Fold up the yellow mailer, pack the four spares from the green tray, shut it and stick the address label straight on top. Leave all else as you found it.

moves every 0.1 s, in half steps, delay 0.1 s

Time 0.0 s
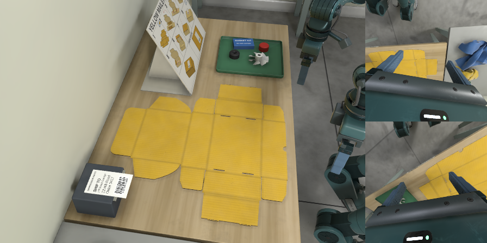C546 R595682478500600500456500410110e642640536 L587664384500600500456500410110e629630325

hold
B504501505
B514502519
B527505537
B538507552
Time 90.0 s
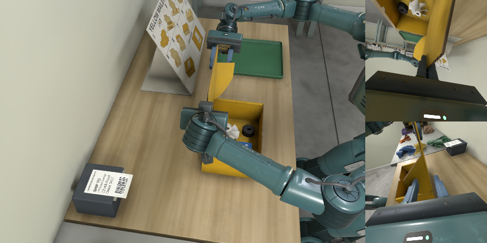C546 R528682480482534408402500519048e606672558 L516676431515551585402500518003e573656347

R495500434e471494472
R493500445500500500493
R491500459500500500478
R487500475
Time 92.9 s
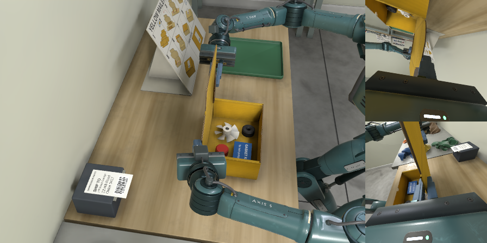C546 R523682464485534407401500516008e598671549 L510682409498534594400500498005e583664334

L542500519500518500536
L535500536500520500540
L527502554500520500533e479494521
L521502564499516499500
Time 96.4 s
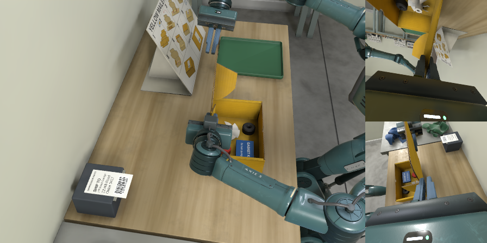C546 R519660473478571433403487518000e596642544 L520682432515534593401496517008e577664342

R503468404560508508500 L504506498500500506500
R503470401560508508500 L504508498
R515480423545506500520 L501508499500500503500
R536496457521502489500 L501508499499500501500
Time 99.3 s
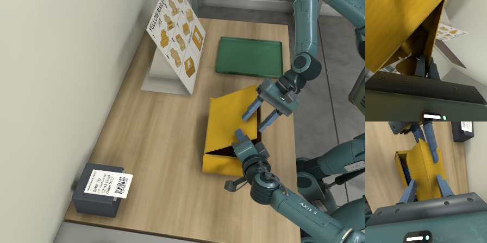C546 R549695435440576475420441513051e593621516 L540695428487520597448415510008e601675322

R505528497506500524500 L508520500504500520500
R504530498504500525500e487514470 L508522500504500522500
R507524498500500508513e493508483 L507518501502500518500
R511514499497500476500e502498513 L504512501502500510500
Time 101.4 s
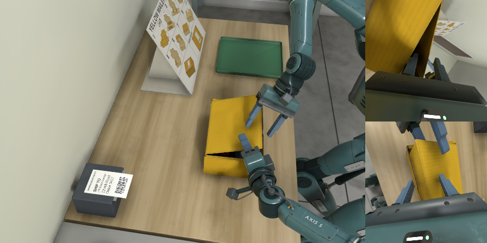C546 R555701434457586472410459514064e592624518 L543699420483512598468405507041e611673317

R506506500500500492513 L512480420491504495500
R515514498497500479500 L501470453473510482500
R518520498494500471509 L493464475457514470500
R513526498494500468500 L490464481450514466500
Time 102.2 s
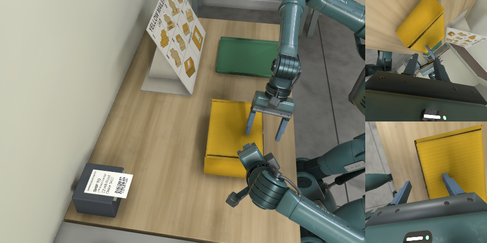C546 R559708433485593468402489515080e587636521 L542685401509560579446436555040e600667321

hold
hold
hold
hold
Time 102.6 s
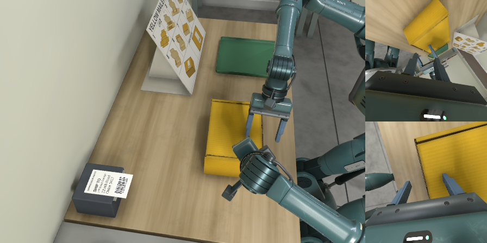C546 R559708433487593467402491515080e587636521 L542684400512564576444442559040e599667322

hold
hold
L500502503500502500500
hold
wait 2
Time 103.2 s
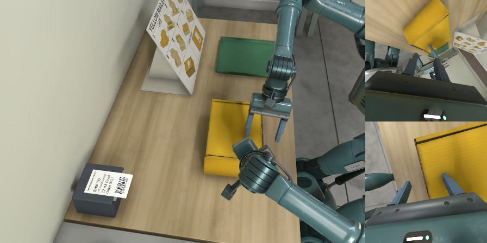C546 R559708433487593467402491515080e587636521 L542684401512565575444442559040e599667322

R500466508 L465508479508484524494
R502434515 L428514460517470547500
R503446508 L418514454520464555500
L414510458523460555500
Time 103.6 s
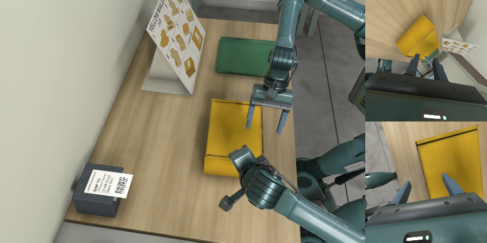C546 R559699435487594467402491515079e590632524 L530687394482555581454422543034e608667318

R497498500 L410510463524456551500
R500500500 L406508467523452547500
L403506473522448541500
L403506480522446536500
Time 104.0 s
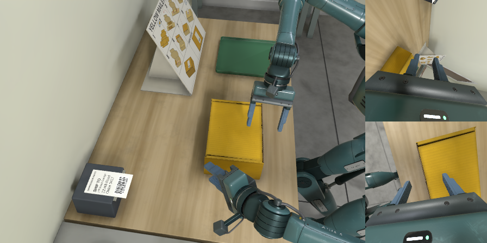C546 R559699436487594467402492515079e590632524 L510688388440527575475404515034e612668316

L400512489516444527500
L404514497511442518500
L422510503506454508500e441494528
L439510505501464501500
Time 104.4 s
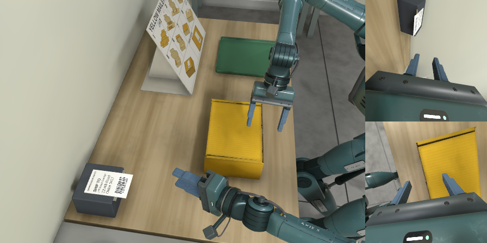C546 R559699436487594467402491515079e590632524 L491690388414511549487401499034e602672321

L448518507496468496500
L445520510493468493500
L432530517486464485500
L432536520482464481500
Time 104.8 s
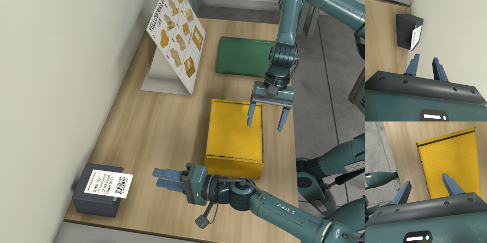C546 R559699435487594467402491515079e589632524 L478695391405518526482402501034e588669330

L461522514488480487500
hold
L501498496500498500500
hold
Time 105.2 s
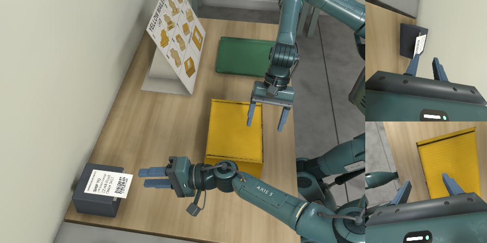C546 R559699435487594467402491515079e589632524 L473698392404524516476403504034e582667336

L499500501
L496508502500500503496
L488526505502500507500
L479542505502500510500
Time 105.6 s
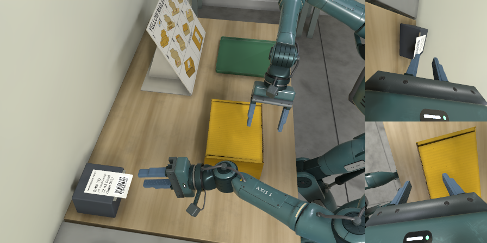C546 R559699435487594467402491515079e590632524 L472700393404522516478402504030e581670337

L475548507501500514500
L472542507502500513490
L462528509502500507500
L458510508
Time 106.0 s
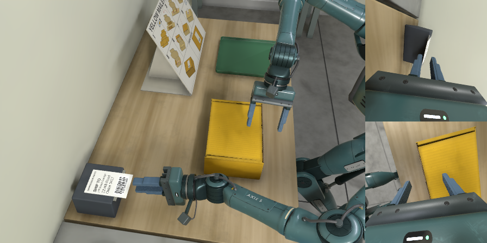C546 R559699435487594467402491515079e590632524 L465709395402514516486401502020e578680343

L473502506
hold
hold
L500498497500500500480
hold
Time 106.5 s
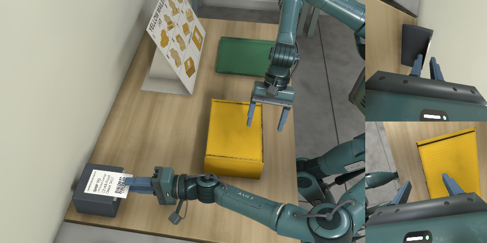C546 R559699435487594467402491515079e590632524 L462709395402514516486401502020e576681346

hold
hold
hold
hold
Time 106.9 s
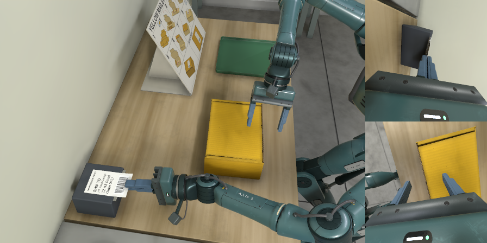C546 R559699436487594467402491515079e590632524 L461709395402514516486401502000e576680346

hold
hold
R472492534494500498467 L508458500e500466484
R445486568486498495500 L520418502500500500500e508444470
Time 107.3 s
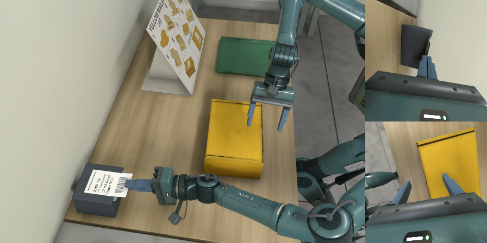C546 R557699438488593466401492515079e590633527 L461706395402514516486401502000e576678345

R436484585483498495500 L549420514500502506500e523460459
R437486580484498494500 L570450527501502511500e529486461
R435486579484498494500 L578464532499502513500e526494467
R441484576486498495500 L579460538499502513500
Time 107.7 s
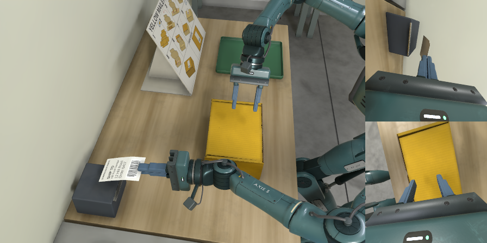C546 R542695456492588454401498514046e594643541 L475692399402508517493400502000e581672337

R463490548491498498500 L576458541499502513500
R487498515 L575460542501502511500
R499500499500500500500 L574462547500502508500
L574464552499502507500
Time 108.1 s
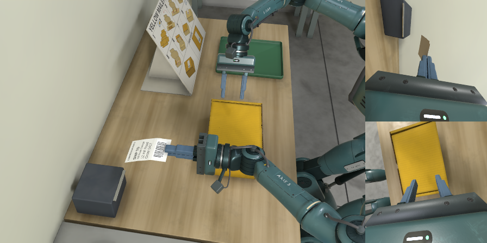C546 R538694462494587450401500513046e594646543 L492683408402500519500400502000e585672334

L574470555500500506500
L576478556
L576488556500498497500e477500523
L577498558e471502533
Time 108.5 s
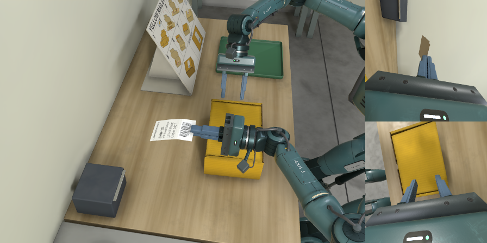C546 R538694462494587450401500513046e594646543 L509678420402499518502400502000e582672337

L577508558500498494500
L578518553500498492500
L578526551500498492500
L576532546500496492500
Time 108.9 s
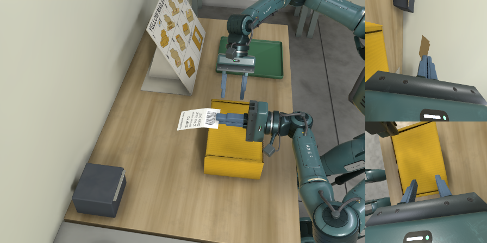C546 R538694462494587450401500513046e594645543 L526681431402504517496400502000e575676346

L576536546500496492500
L576538544498498490500e473534575
L576542541499498489500
L572540537500496492500
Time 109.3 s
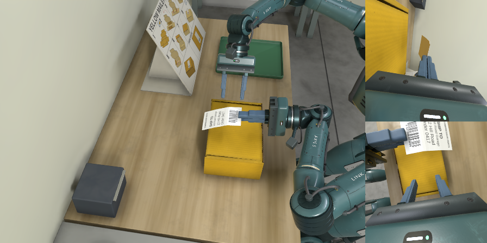C546 R538694462494587450401500513046e594645543 L543689441402511515489401502000e569685362

L544528523500498494500
hold
R500500500
L499500499
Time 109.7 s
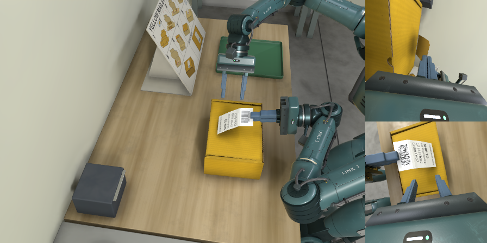C546 R538694462493587450401500513046e594645543 L549693443402514514486401502000e569689368

hold
hold
R497510476 L501514499
R494520452 L503528500
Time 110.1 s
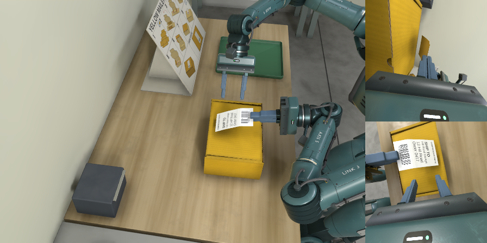C546 R537694460493587450401500513046e594646542 L549694443402514514486401502000e569689368

R491524441 L503534500e511526497
R492522442e478500456 L503534500e519536493
R494522444 L504534498e525542490
R494522447 L504530498500500500514e525540490
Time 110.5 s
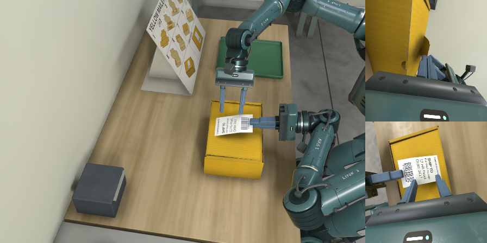C546 R536700447494587450401500513046e588647532 L550701443402514514486401502000e573696366

R497526468 L501514501e518528495
R498526490 L499496501e511514497
R500528500
R500526500
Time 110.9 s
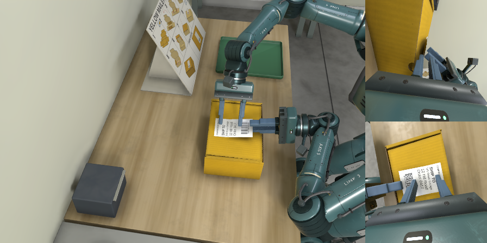C546 R535705443494587450401500513047e586649529 L550703443402514513486401502014e575700366

R500518500
hold
hold
L500500500
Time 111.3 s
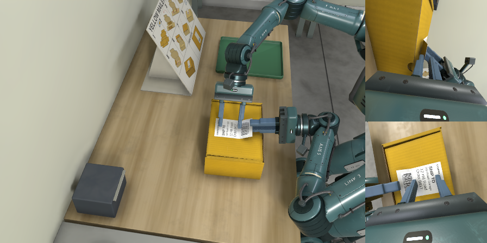C546 R535706443493586450401500513046e586650529 L550702443402514513486401502014e575700366

L503500500
L518498495500504500500e511514491
R501510501 L530494484500506500500e526524477
R501500501 L511488464500502500500e533520457
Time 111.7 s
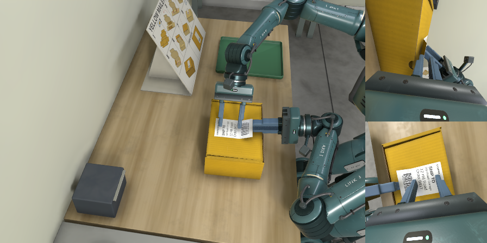C546 R535706443493586450401499513047e586650529 L554702441402514516486401502014e578703363

R503492500 L481482446500496500500e529498440
R518490498 L457480440
R531494495 L447480445500498500500
R524504497 L463488467
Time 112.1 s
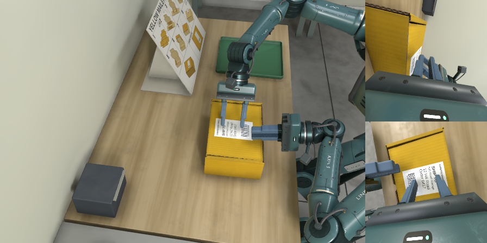C546 R539705443493587450401500513046e587648531 L546698430402514514486401502014e583698349

R508510500
R501514501 L499500499
R500512500
R500502500
